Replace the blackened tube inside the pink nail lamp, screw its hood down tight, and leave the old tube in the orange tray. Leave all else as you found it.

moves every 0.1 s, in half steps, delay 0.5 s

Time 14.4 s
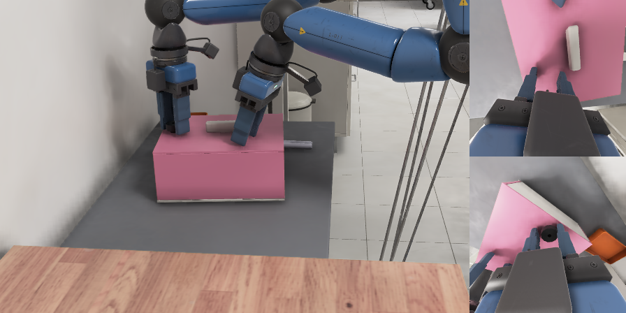C522 R463608550500600500432500573036e536541576 L495608536468594514539500592040e578558481

R489502470
R464502461
R462500477
R478498504
R507500529
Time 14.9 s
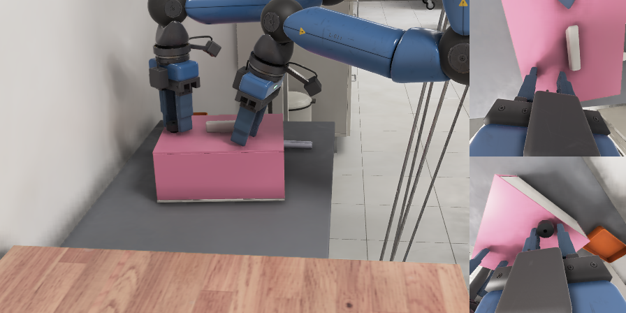C522 R464607553499600500432500573036e540544578 L495608536468594514539500592040e578558481

R532500541
R532500527
R517502497
R489502470
R463502462
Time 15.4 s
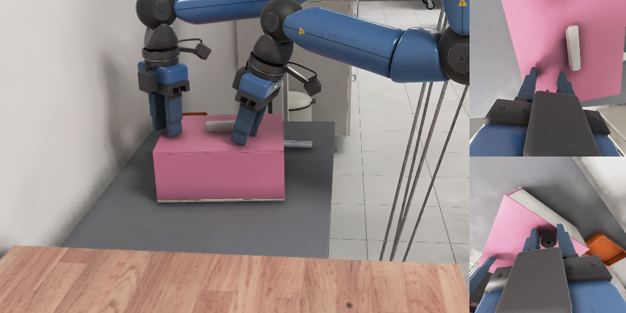C522 R459608549500600500432500573037e534539575 L495608536468594514539500592040e578558481

R464502478
R477500506
R497500522
R514500522500500500478
R514500515
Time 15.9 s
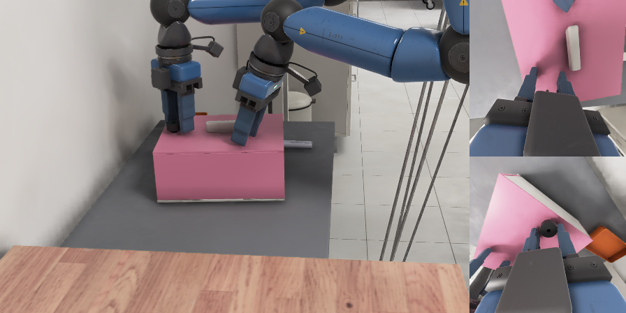C522 R464607551499600500432500573036e539543577 L495608536468594514539500592040e578558481

R506500502
hold
R496502499500500500470
hold
R497502501500492500500
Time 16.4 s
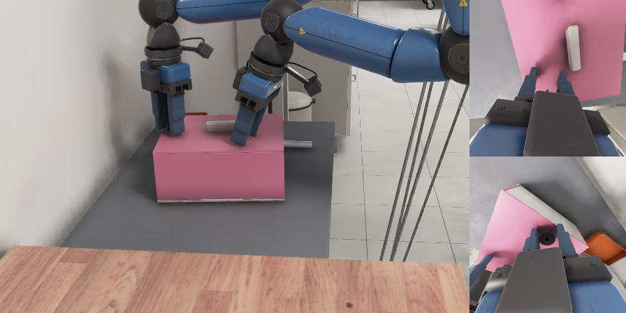C522 R461607551500600500432500573036e535541576 L495608536468594514539500592040e578558481

R497500501500454500500
R497500501500414500500
R497498501500398500500
R497498501500394500500
R497498501500392500500
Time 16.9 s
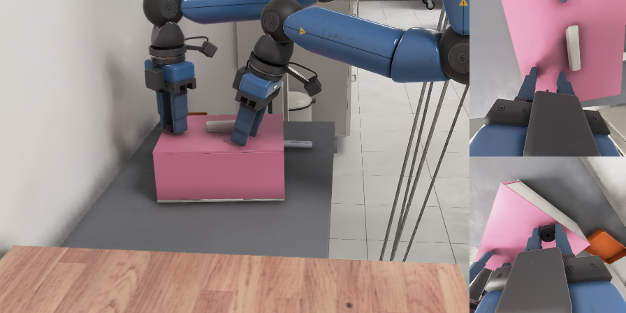C522 R462607551500600500432500573029e537542577 L495608536468594514539500592040e578558481

R497498501500400500500
R498500499500438500500
R498502499500478500500
hold
hold
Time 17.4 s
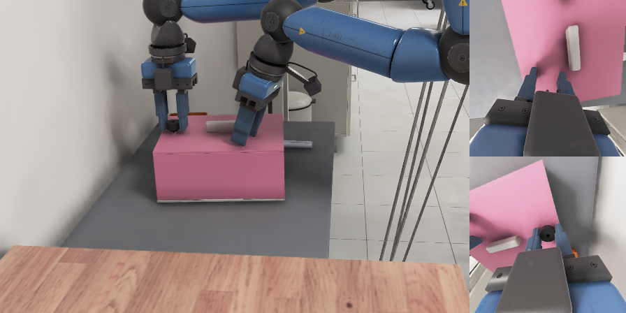C522 R462607551500600500400500508029e537542577 L495608536468594514539500592040e578558481

R499484502
R502468508500502500500 L501516498
R514472533500510500500 L501502498
R529484561500518500500 L499484502499498497500
R539496582500522500500 L486462517500488500500
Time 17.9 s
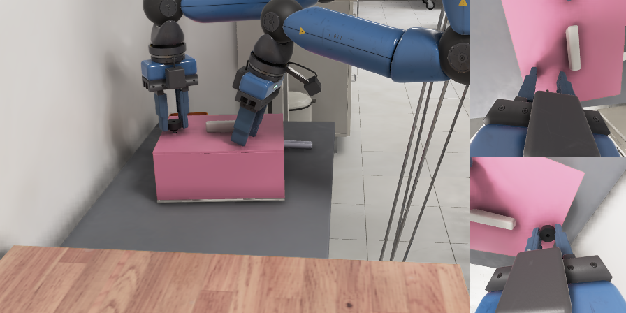C522 R462607551500600500408500461029e537542577 L495608536468594514539500592040e578558481

R543506590501524498500 L476448535500476500500
R546512592501526498500 L469464549500466500500
R545514594500526500500 L463484555500460500500
R545514594500524500500 L467496545500468500500
R545512591501524498500 L477502530500478500500
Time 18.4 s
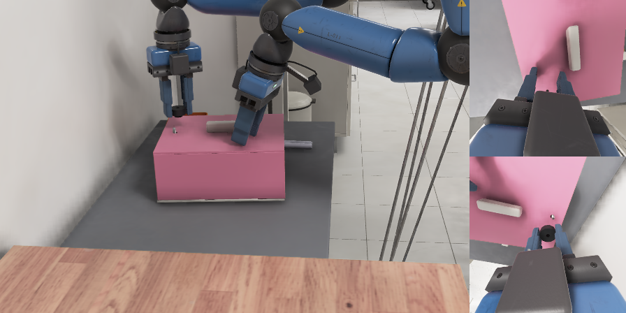C522 R464601556499600500406499466029e542546581 L495607536469594513539500592040e577558481

R543512590501526498500 L489502512500488500500
R545512591501526498500
R546512589500526500500
R544518585502524501500
R533544569503518499500
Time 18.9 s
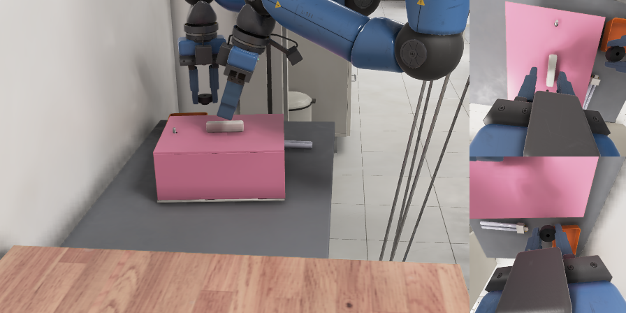C522 R477604583499600499400499491029e557553591 L487599548467594504511500599040e564558492

R522572546501512498500
R510582521500506500500
R501578506
R500560500
R501538498
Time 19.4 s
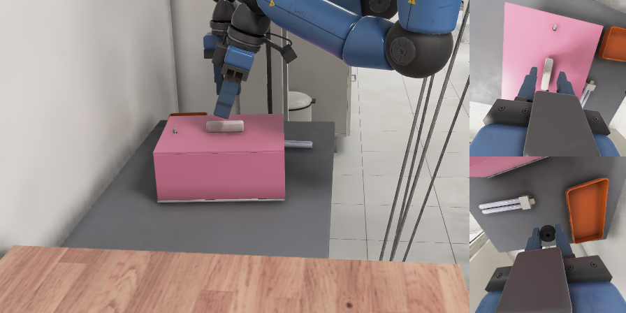C522 R489607607499600499401500515029e568556596 L485599549466594502505500600040e562558494

R501518498
L502500501
hold
hold
hold
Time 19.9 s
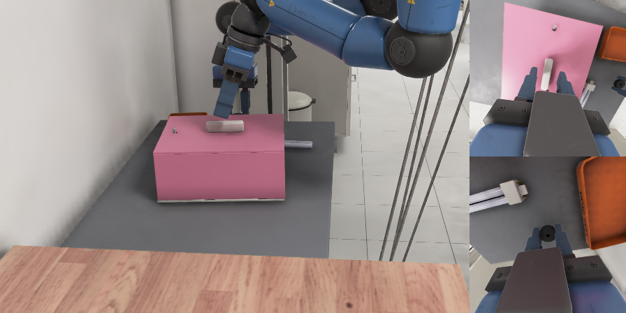C522 R492627614500600500402500520029e569557597 L485599549466594502506500600040e562558494

hold
R503498499
hold
hold
hold
R500510500 L501510498
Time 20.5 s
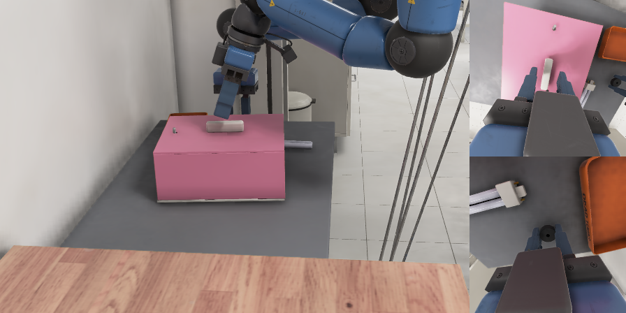C522 R492629613500600500402500520029e569557597 L485599549466594502506500600040e562558494

R500520500 L503522499
R500522500 L503528499
R501518498 L500526500
R500510500 L500522500
R500502500500500500517 L500520500500500500460
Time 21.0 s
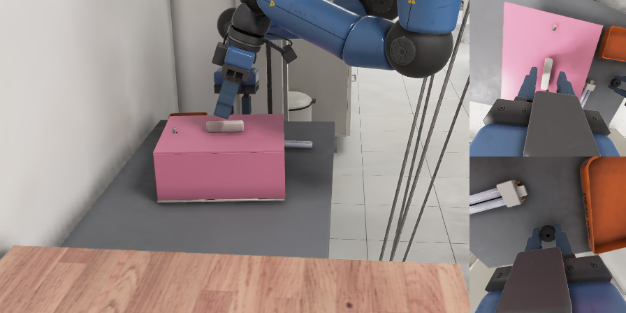C522 R492629613500600500402500520029e569557597 L485599549466594502506500600040e562558494

hold
hold
hold
hold
hold
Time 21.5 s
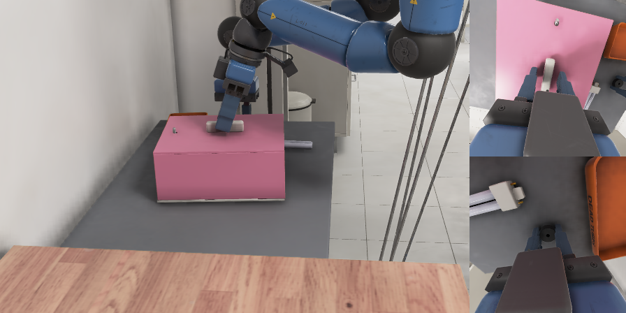C522 R492634613500600500402500520029e568556597 L486606549467594502506500600040e563558493

R500498500 L502498501
R500484500 L500482500
R500466500500504500500 L500462500
R501456498496522502500 L502438501
R502454497491542503500 L503418499
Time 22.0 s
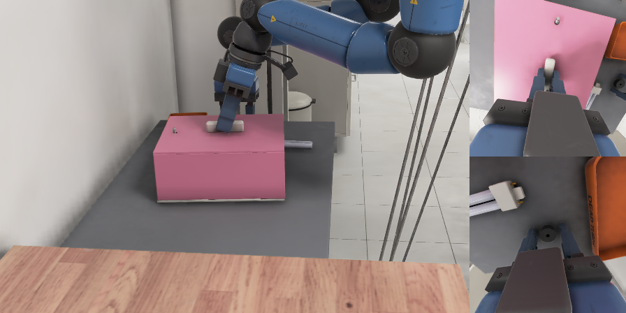C522 R492634613500600500402500520046e568557598 L486607549467594502506500600016e563558493

R499458497487554505500 L501404498
R497464498486558507500 L501402491
R497470498487560508500 L498422460
R497472498489560509500 L500450422
R495472497490560510500 L501474402
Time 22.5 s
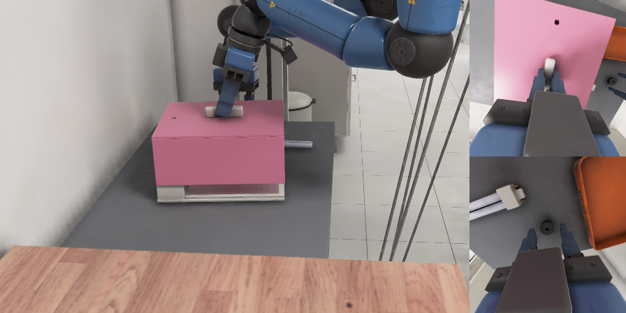C522 R492626613499600498405499531046e570557597 L486597549467594502506500600015e562558494

R497472498492562512500 L502486395
R497474501494562513500 L502496395
R496476502494560513500 L502498397
R495478504495556514500 L502500397
R497480505498552513500 L499502398
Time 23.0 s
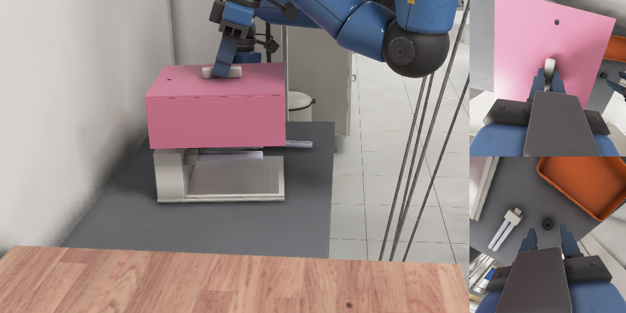C522 R491618613488599490432500573046e575558597 L486578541467594502506500600015e561558494

R498482503499542512500 L501514399
R497486501500528507500 L500530403
R500494500501514503500 L501556421
L502576441
L501584467
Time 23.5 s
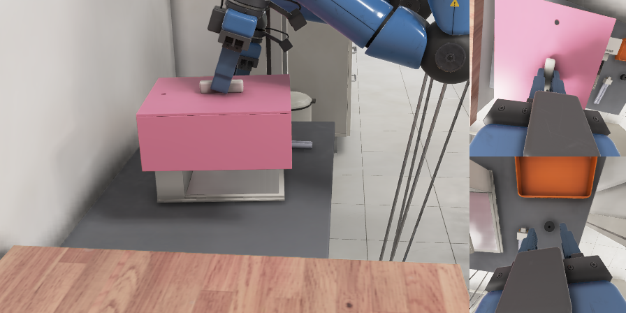C522 R490610613470595496487500599046e583558594 L486577509467594503506499600015e572558486

L500580486
L499562497
L500540500
R500500500 L500520500
hold
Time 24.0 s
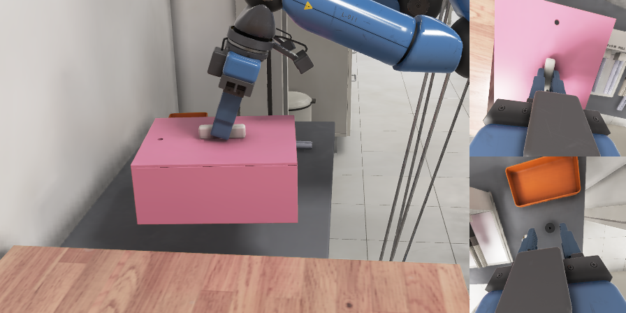C522 R490608613466594502506500600046e587558594 L486591488467594502506499600015e582557487

hold
hold
L502508501
L502518501
L502520501
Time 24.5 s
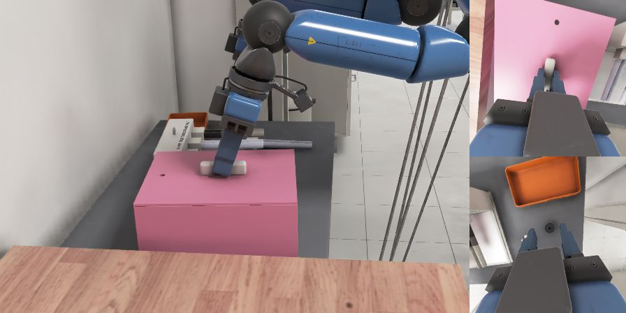C522 R490608613466594502505500600046e587558594 L486603488467594502506500600015e585557488

L500516500
L500514500
L500514500500498500525
hold
L500502500
hold
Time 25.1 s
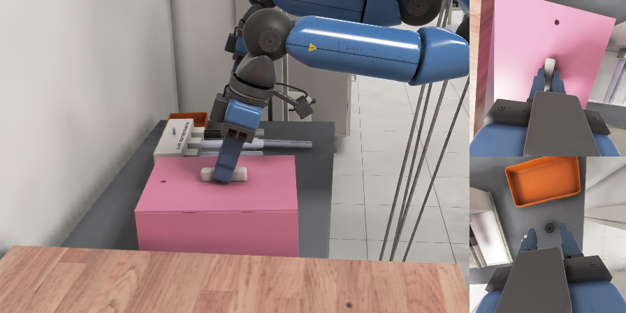C522 R490608613466594502505500600046e587558594 L486606488467594502506500600015e586557488

hold
hold
hold
hold
R497498483500500500497 L500482500
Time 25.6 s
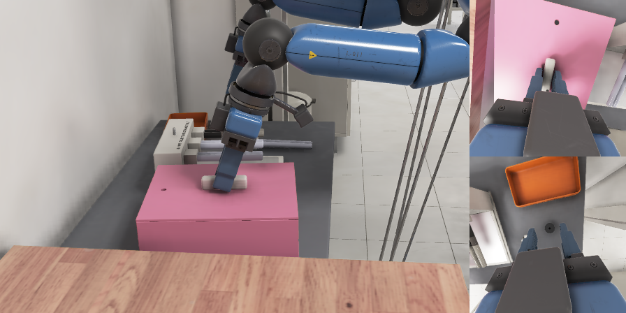C522 R490608613466594502505500600046e587558594 L486609488467594502505500600030e586557487

R491498463 L501462503502502501500
R486498439 L495442514502510501500
R481498422 L487434533501522503460
R478498408 L477448562502540508500
R477496402497500501500 L469472585502556511500
R477496399 L465494595505564511500
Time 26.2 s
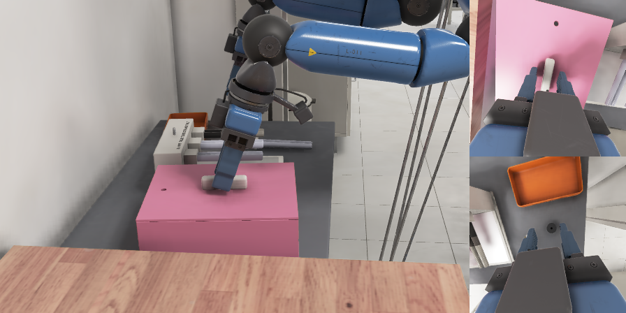C522 R489608611466594502505500600046e587558594 L486606488466594502505500600040e586557487

R477498399 L465506597508564510500
R478498408 L467512598508564510500
R480496419 L469514600508564510500
R486498439 L470512598510564510500
R493498461 L472512597513564506500
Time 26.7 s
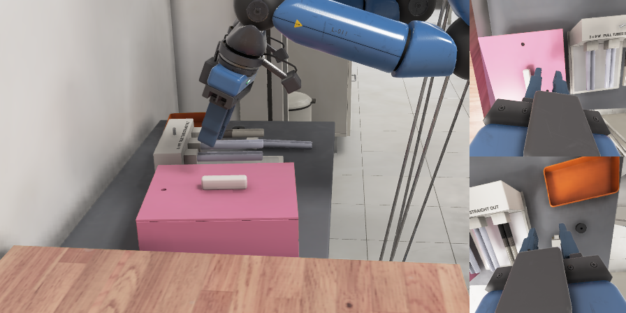C522 R484607588466594502506500600043e584558594 L481594503463592515539500592018e581558486

R496498481 L472514597511564505500
L472514597512564503500
L474512596513564502500
L475512594513564502500
L476512585513560502500
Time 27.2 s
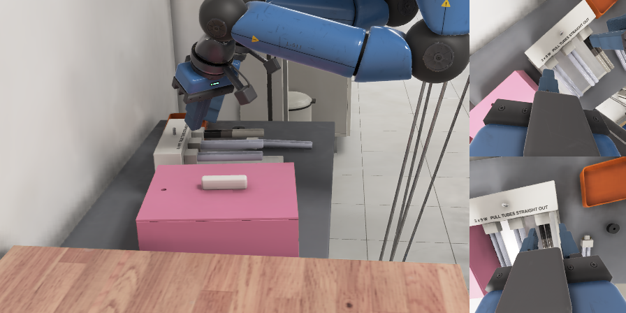C522 R479607566466594502506500600043e575558590 L472597530473587542584500554000e567558488

L480510576512554501500
L485506558508540498500
L491502538506526499500
L498502518503514499500
hold
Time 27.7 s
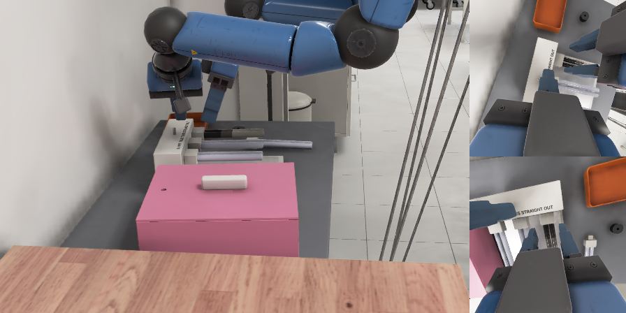C522 R478607565466594502506500600043e574557589 L465601556503580559600500496000e542554495

hold
hold
L498512499
R499502502 L498524499
R493514503 L500524500
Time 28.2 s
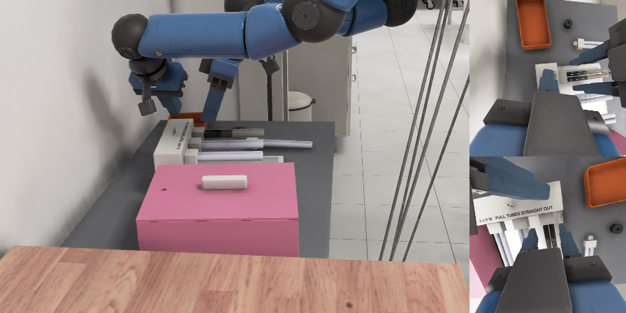C522 R478607565466594502505500600043e574557589 L462603567521577561595500468000e524545504

R487526501 L502518501
R483530500 L502514501
R483530500 L501514498
R484528502 L503518499
R484524502 L504524498
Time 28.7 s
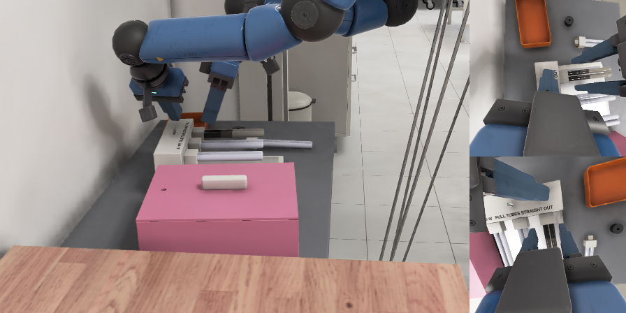C522 R478608565466594502505500600043e574557589 L462606567520577561595500469000e524545504

R487516501
hold
hold
R497500501500500500460
R497500501500500500460
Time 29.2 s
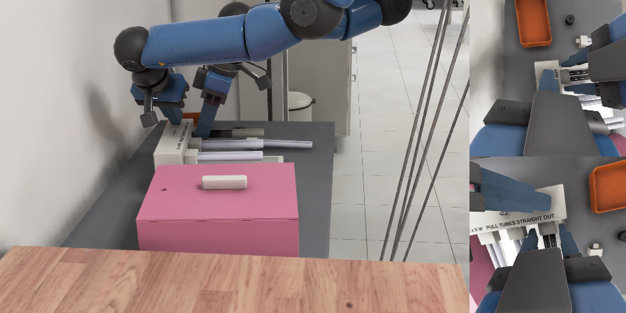C522 R474615565466594502506500600043e570557588 L462608567520576562595501469000e523544504

R497502501500500500460
R494502501500500500464
hold
hold
hold
hold
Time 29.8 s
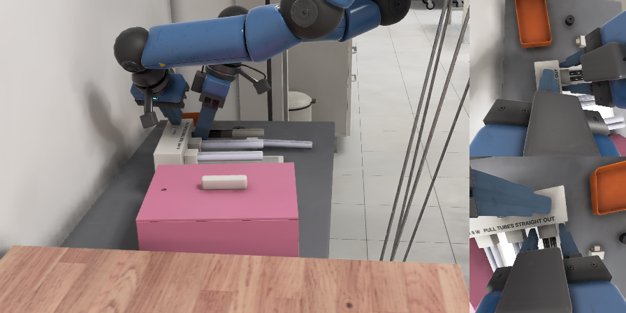C522 R473616565465594502506500600036e569557588 L462608567520576562595501469000e523544504

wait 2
R500502500 L503526499
R507500500 L501530498
R510500500 L501532498
R510500500 L498534499
R510500500
R512502501
R513504502
R514504500
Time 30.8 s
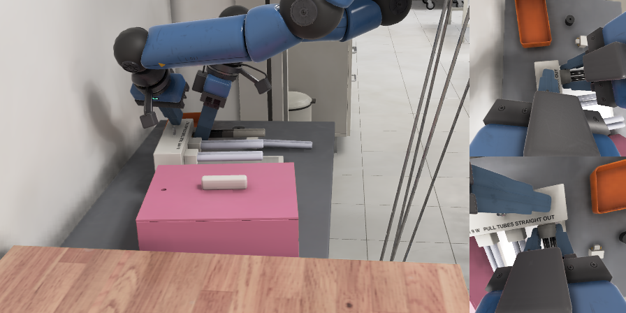C522 R475616565466594502506500600032e570557588 L462608567520576562595501469000e522544504

R507504500
hold
hold
hold
hold
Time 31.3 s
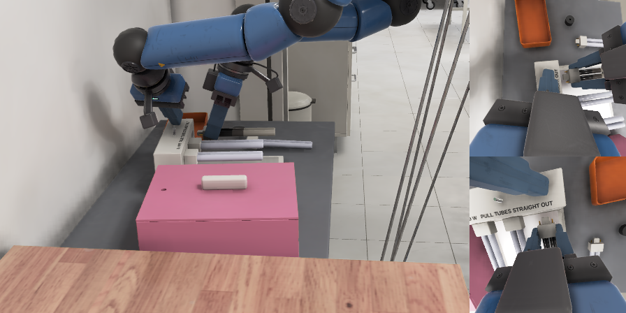C522 R480616565465594502506500600032e575557590 L462608567520575562595501469000e522543504

R492504502
R489506502
R486508503
R486506503
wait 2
R493502503
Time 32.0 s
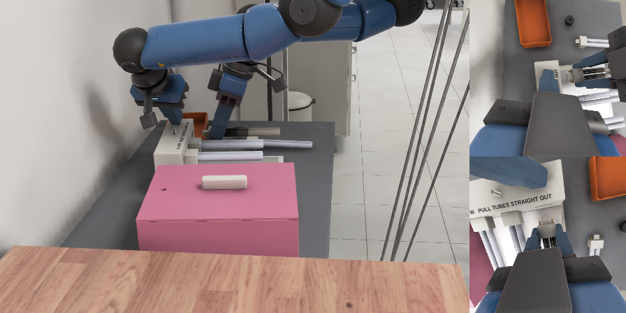C522 R482616565465594502506500600032e576558590 L462608567520575563595500469000e522543504

R493488503 L498526499
R492470504501504498500 L498518499
R489450517501512498500 L498510499
R484438530500520500500 L499502497
R478454557500538500500
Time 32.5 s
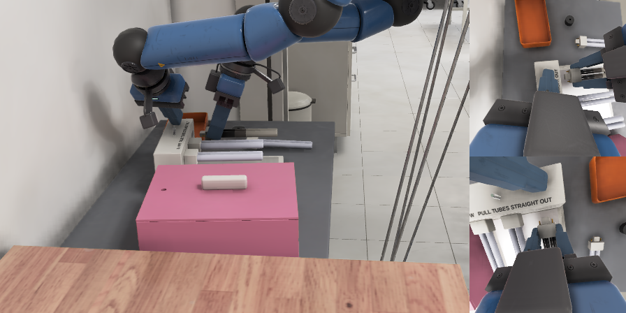C522 R480616565465594502506500600032e575558590 L462608567520575563595500468000e522543504

R475480580500554500500
R473506590502560501500 L500500500
R473526590502562501500
R473534590502562501500
R474536591502562501500
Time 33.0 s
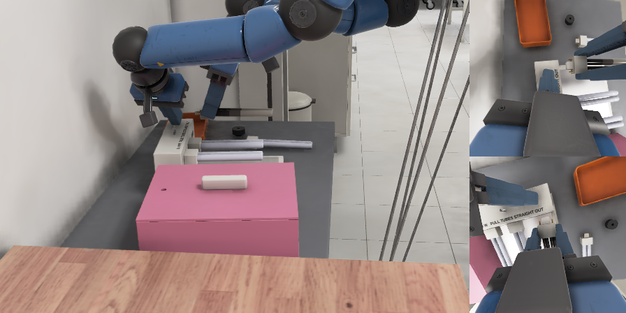C522 R478605570466594506518500598032e574558590 L462608567521576561595500469000e523544504

R473536590502562501500
R474536589502562501500
R476536588502562501500
R478536586502560501500
R478532579502556501500
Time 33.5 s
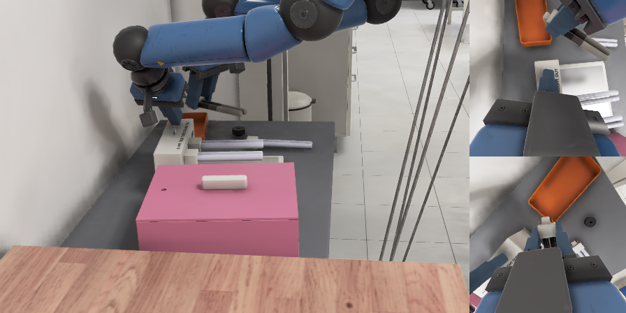C522 R470609595474594524568500573032e566556591 L462608567520577561595500469000e523544504

R480528569502550501500
R485520550502538501500
R492512533502524501500
R497504515500512500500
R499500504
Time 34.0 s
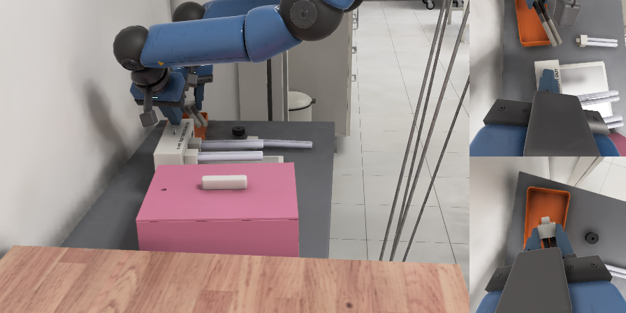C522 R464618617490593535596500528032e549550595 L462608567520577561595500469000e523544504

hold
R501500498
hold
hold
R503500499
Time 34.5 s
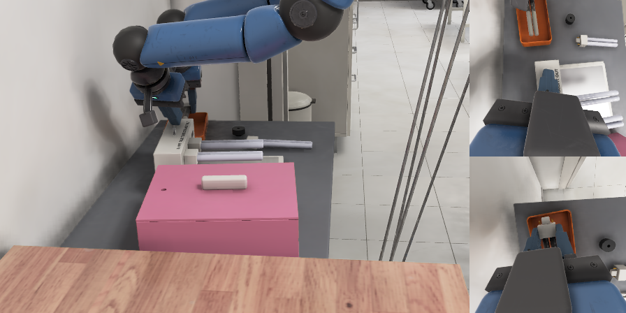C522 R460623629501593537600500497032e535542599 L462608567520577561595500469000e523544504

R506498499
R507496497
hold
hold
R500502500
R500514500
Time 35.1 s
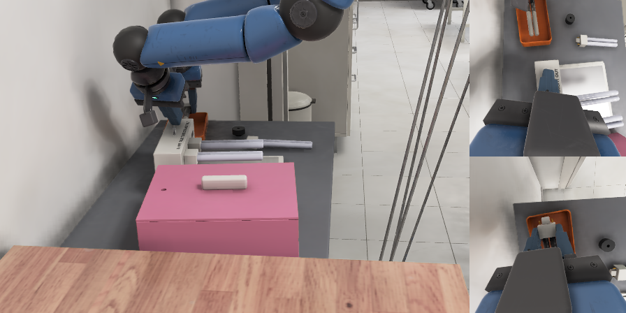C522 R461623629501593537600500497032e535542599 L462608567520577561595500469000e523544504

R500526500
R500528500
R501526498
R500524500
R500522500500498500512
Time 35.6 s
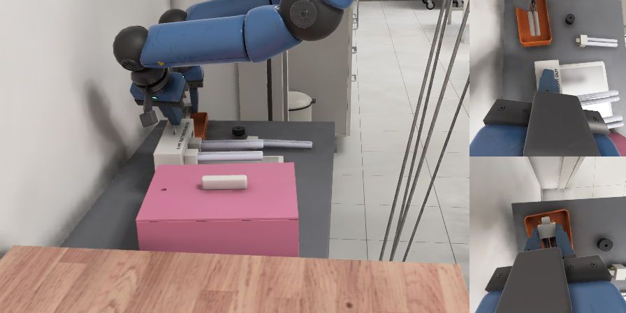C522 R462623629501593537600500497032e536543599 L462608567520577561595500469000e523544504

R500512500
R501504498
hold
hold
hold
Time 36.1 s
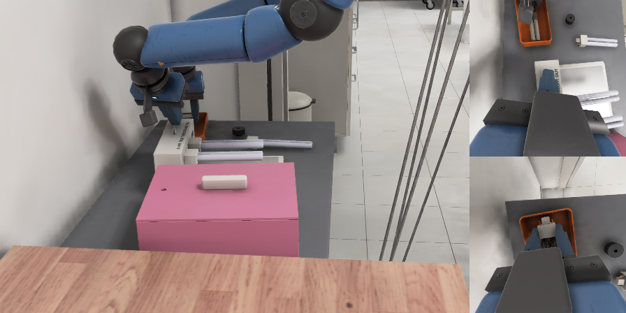C522 R462631629501593537600500497032e532540599 L462608567520577561595500469000e523544504

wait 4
R501498503
hold
hold
hold
R500482500
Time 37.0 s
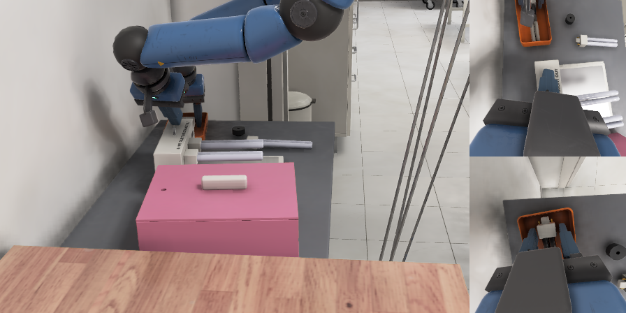C522 R462632629501593537600500498044e531539599 L462608567520577561595500469000e523544504

R502462497 L498500499
R511446491502490501500
R522440481504476501505
R540456467504458501500
R555478455507444500500
R562496448509436501500
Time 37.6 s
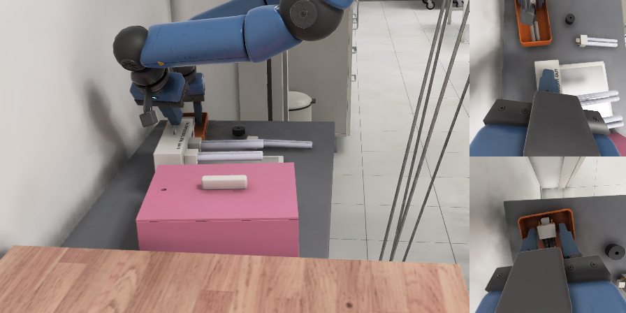C522 R462631629501593537600499498044e532540600 L462608567520577561595500469000e523544504

R562504445509434504500
R562510445507434504500
R562512445507434504500
R561510442507434504500
R561510442505434506500
